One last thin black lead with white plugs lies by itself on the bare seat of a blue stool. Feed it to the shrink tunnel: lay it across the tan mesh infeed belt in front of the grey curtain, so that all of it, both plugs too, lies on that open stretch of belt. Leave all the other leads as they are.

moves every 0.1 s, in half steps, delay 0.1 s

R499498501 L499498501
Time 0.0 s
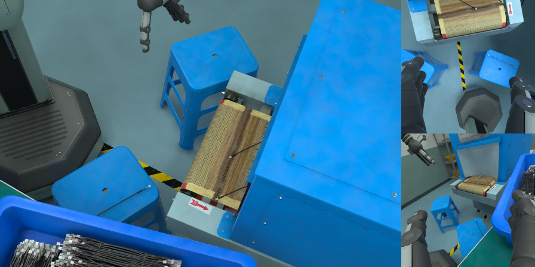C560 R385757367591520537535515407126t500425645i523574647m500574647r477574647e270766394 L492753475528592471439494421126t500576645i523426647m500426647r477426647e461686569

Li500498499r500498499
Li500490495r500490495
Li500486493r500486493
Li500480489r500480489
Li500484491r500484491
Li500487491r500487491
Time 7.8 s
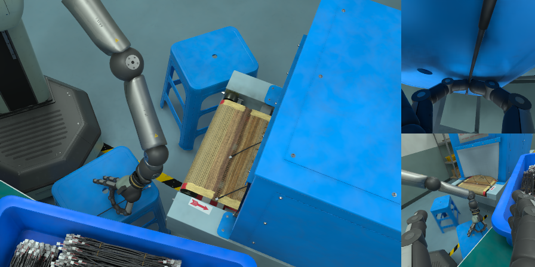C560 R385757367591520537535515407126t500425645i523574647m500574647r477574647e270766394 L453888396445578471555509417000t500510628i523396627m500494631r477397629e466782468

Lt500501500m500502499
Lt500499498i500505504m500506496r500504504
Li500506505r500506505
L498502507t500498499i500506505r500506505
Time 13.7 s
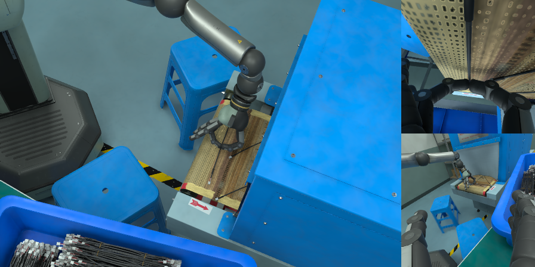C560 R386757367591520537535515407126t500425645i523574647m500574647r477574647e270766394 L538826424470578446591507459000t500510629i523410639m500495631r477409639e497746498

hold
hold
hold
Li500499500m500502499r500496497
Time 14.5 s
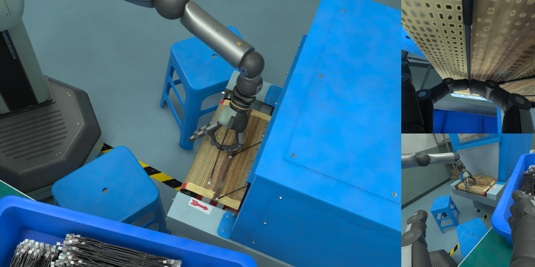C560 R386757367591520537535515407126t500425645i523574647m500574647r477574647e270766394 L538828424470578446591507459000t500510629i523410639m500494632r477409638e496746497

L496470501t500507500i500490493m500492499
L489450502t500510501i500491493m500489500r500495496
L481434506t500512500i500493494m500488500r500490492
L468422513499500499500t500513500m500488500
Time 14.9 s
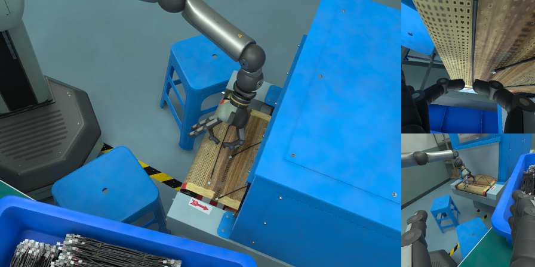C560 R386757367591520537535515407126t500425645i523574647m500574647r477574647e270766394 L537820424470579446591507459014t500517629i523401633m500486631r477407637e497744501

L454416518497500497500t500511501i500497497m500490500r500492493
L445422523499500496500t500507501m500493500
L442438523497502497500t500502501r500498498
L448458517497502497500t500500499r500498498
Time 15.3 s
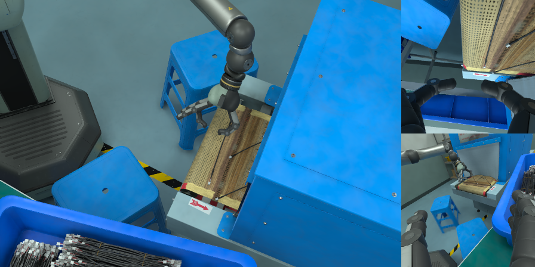C560 R385757368591520537535515407126t500425645i523574647m500574647r477574647e270766394 L528804428472579446591504460035t500528629i523398629m500475631r477399631e498738521

L461474514
L478488506
L491494502
hold
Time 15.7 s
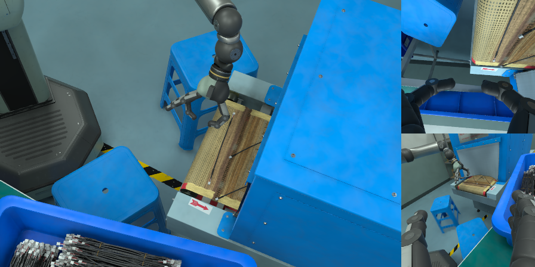C560 R385757368591520537535515407126t500425645i523574647m500574647r477574647e270766394 L521799430473579445591503459036t500528628i523398629m500474631r477398629e497734531

hold
hold
hold
L500498500
hold
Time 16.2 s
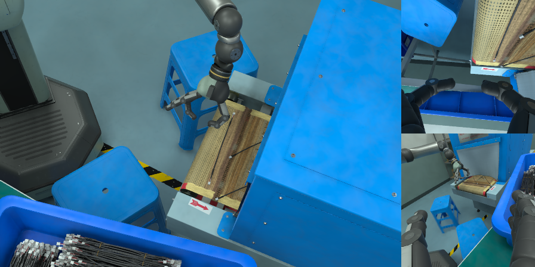C560 R386757368591520537535515407126t500425645i523574647m500574647r477574647e270766394 L521799431473579445591503459036t500528628i523398629m500474631r477398629e497734531

hold
hold
hold
hold
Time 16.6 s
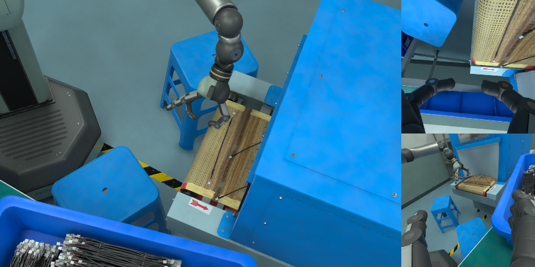C560 R386757367591520537535515407126t500425645i523574647m500574647r477574647e270766394 L522799430473579445591503459036t500528628i523398629m500474631r477398629e497734530

hold
hold
hold
hold
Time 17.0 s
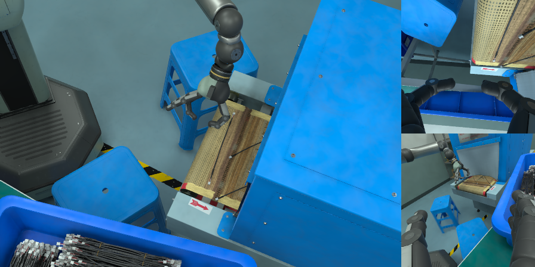C560 R386757367591520537535515407126t500425645i523574647m500574647r477574647e270766394 L522799430473579445591503459036t500528628i523398629m500474631r477398629e497734530

done
